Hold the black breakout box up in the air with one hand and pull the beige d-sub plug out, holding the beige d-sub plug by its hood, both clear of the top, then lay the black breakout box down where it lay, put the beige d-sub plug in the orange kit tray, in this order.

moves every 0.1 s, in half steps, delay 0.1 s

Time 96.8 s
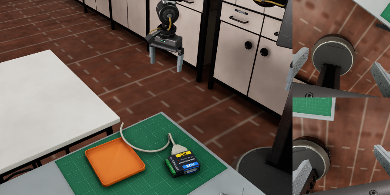C535 R517643509500600500418500558110e526548564 L610617419500600500419500558110e666511417

hold
B504500496
B515500486
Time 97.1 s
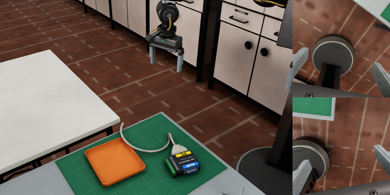C535 R517643509500600500419500558110e526548564 L610617419500600500419500558110e666511417

B529499472
R495504497 B541498459
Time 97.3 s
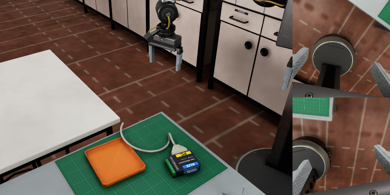C535 R515642511500600500420500560110e525548564 L605616418499600500420500560110e662511415

B551498450
L493502500 B557497446
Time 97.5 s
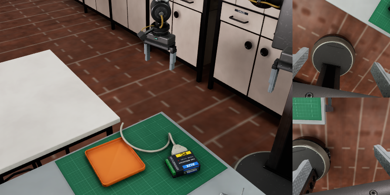C535 R509643514500600500425500566110e524548567 L592617415500600500425500566110e651511409

R499500502 B559497442
B557497444
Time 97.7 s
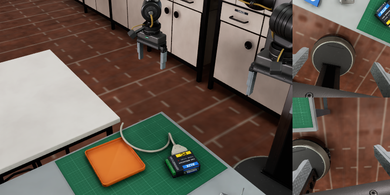C535 R501643518500600500431500572110e521548569 L575617412500600500431500572110e635511402

B551497450
B541498459
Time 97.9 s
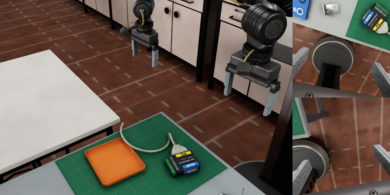C535 R495643523500600500437500578110e519548573 L560617411500600500437500578110e617511396

B530499473
R504496500 L507496500 B516499487
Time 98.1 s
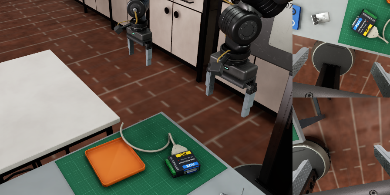C535 R490643527500600500442500581110e518548576 L548617411501600500442500581110e604511392

R507496497
L510496499
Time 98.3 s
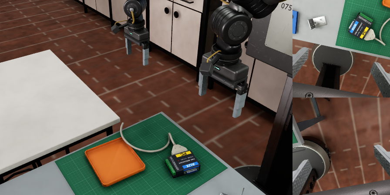C535 R489644527501600500443500582110e517548576 L545617411501600500443500582110e599511391

R504496500
hold
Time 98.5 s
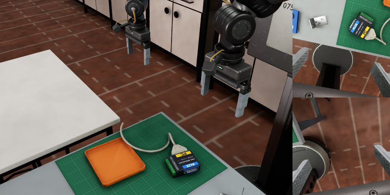C535 R490643527500600500443500582110e516548575 L547616411500600500443500582110e599511391

hold
hold
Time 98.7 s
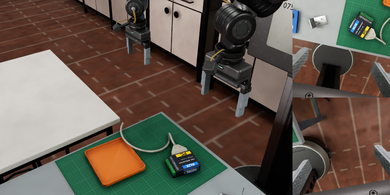C535 R490643527500600500443500582110e517548575 L547617411500600500443500582110e599511391

hold
R504498498497500501466 L503500499500496500500 B500500500
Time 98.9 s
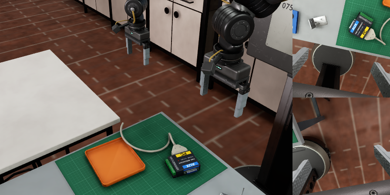C535 R489643527500600500443500582110e517548576 L546617411500600500443500582110e599511391

R507504493491502499500 L497508501501478503500
R508508486482504498500 L491518499501456503500
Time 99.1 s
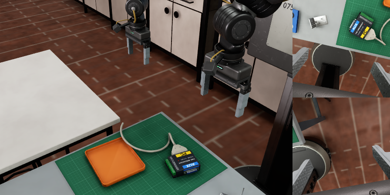C535 R490643527500600498443501582097e517548576 L547617411500600500440500580110e599511390

R511512479473504498500 L487528499500432504500
R515514472468504499500 L486534501499416506500e472544469
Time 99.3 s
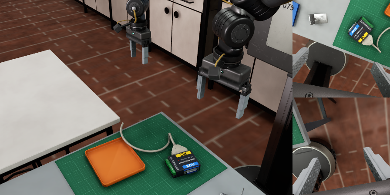C535 R491644525501600490444508583076e519551580 L545620411499600500425499566110e598513389

R520514463465502500500 L487536499497410505500
R524514454464498501500 L486536496497406505500
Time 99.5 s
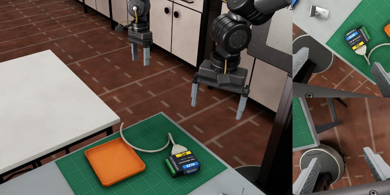C535 R493646522501597478445519582076e522559586 L544623411497600499407498537110e595517386

R526514446465496504500 L486536496494408506500
R528514440465494507500 L487536499493408503500
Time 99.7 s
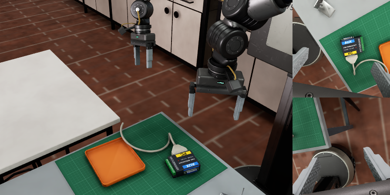C535 R496647516500594465444530578076e526571592 L542627410496600496400496503110e591522384

R529514433466490510500 L487538499494408501500
R532514428469488512500 L489538498493408500500
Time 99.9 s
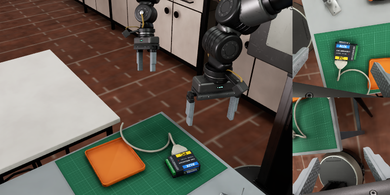C535 R499649509499588453441538571076e529583595 L541631410498600492405495468110e588527385

R533514424474484515500 L492538498494408499500
R531512423480482518500 L492536498495410497500
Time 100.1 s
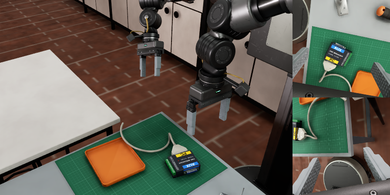C535 R502651501497582443436542564076e532592595 L539636410501599489423494437110e584532386

R530510425484480518500 L491536499496410495500
R530510425491478518500 L492536502496410495500e476552509
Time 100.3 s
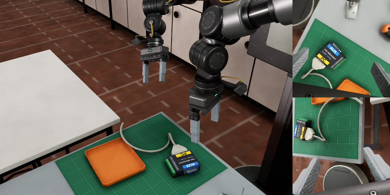C535 R506652493496578437428541556076e531596594 L539640410507599489448494415110e581538387

R527510425497474520500 L491538504498410496500e479552504
R527508425501472522500 L491536504499410494500
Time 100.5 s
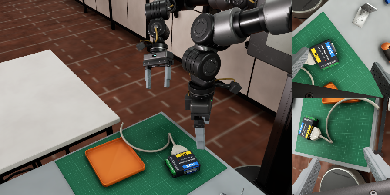C535 R509653485496576435421537548076e529603590 L538644410512599491480494402110e578544388

R528508423504470521500 L491536504501408494500
R527508425508468521500e446542405 L490536505503410495500
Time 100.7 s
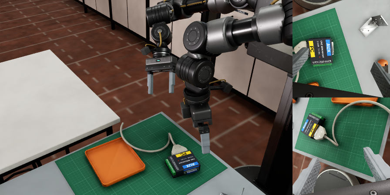C535 R512654477497576435413530539076e525612582 L536648411517599496515494401110e576550388

R526508424513466520500e434514398 L490538505505412496500e499552471
R525508429515466518500e435500392 L489536507506412499500
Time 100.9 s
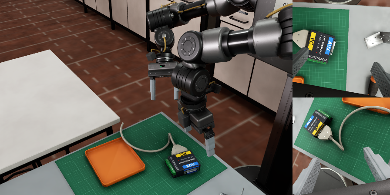C535 R515655468499578438407522529076e519617572 L535652412519598504547494412110e575557385

R525508429516462519500e438492384 L489536507506412499500
R525510429517460518500e443480378 L489536507506412499500
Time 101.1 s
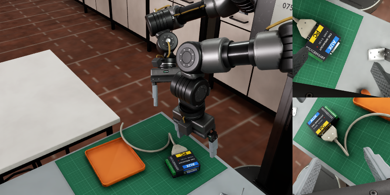C535 R517656460501582442402514517076e512617560 L534656412517598512574496433110e575562381

R525512429519460514500e450470375 L489536507506412501500
R524514430520458513500e459466376 L487536506505414503500
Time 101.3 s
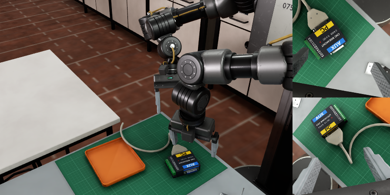C535 R520657452504586448400506502076e505616547 L533660413512598519592496460110e576569376

R523518436520458513500e469464382 L487534506505416503500
R520522444519462512500e480466396 L489532507504422505500
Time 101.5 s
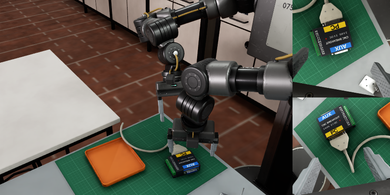C535 R523659445508590456401502486076e501612533 L531664414504597523600498492110e579575370

R515524457515470507500e488470420 L491524506504438505500
R509522475510478504500e494476449 L494516506502456504500
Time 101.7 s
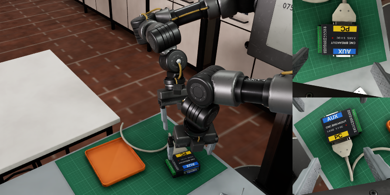C535 R524661440509592462403500476076e498608521 L530667414498597524599499514110e581581366

R504512490505488503500e498488477 L498508503501476503500
R501504498e500496493 L499502502500492500500
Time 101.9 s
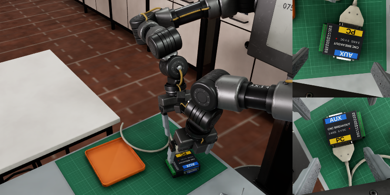C535 R525664437511594468406500466076e498606515 L529669415491597524594500533110e583584364

hold
hold
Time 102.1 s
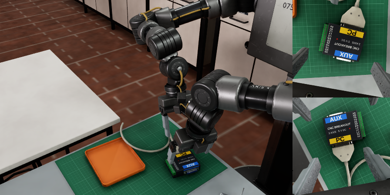C535 R525664437511594468406499465076e498605514 L529669415491597524594500535110e583585363

R501498498 L498520508
Re496486500 L493538515
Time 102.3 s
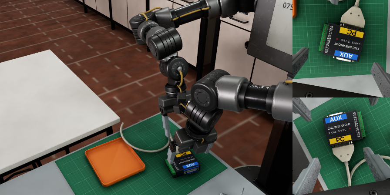C535 R525664437511594468406499465076e498605514 L529669415491597524594500535110e583585363

R498496499 L491544518
R498494499e494482501 L492542516
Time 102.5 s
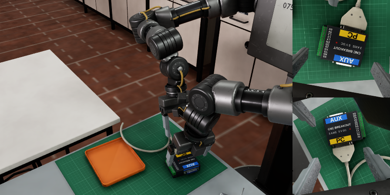C535 R525664436511594468406499466076e497604514 L528674417491597524594500535110e582588366

R499496497e494482501 L494536513
Re496484500 L498530508
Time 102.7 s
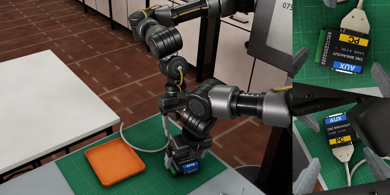C535 R525664436511594468406499466076e497602514 L527679419491597524594500534110e581591368

L499526506
R500498500 L499524506
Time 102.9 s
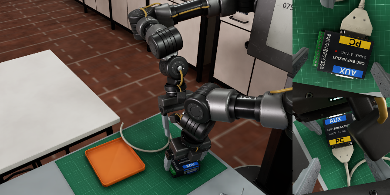C535 R525664436511594468406499466076e496600514 L527682419491597524594500534110e580593370

R500498500 L497520505
L498514503500500500473
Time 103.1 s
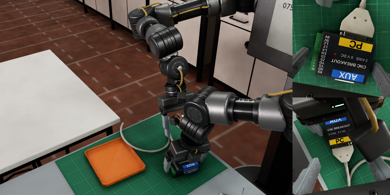C535 R525663436511594468406499466076e496600514 L527684420491597524594500534110e580595371

L501508503
L502504501
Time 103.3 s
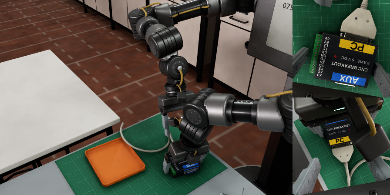C535 R525664436511594468406499466076e496600514 L527686420491597524594500534109e580596372

hold
hold
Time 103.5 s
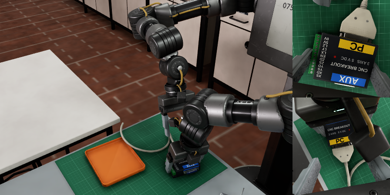C535 R525663436511594468406499466076e496600514 L527686421491597524594500534095e580596372

hold
hold
L500486500
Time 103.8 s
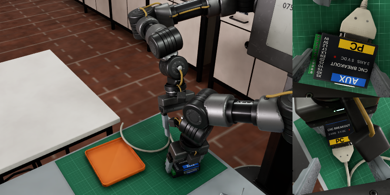C535 R525664436511594468406499466076e496600514 L527686421491597524594500534094e580596372

L500470500
L500450500
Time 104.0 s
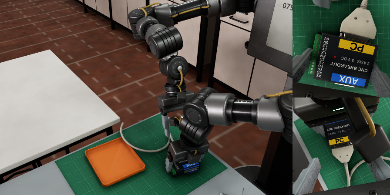C535 R525664436511594468406499466076e496600514 L527684420491597524594500534094e580596371

L502442501
L500444500
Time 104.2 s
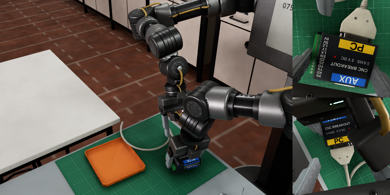C535 R525664436511594468406499466076e496600514 L527678421491597524594500534094e580593370

L500456500
L500474500
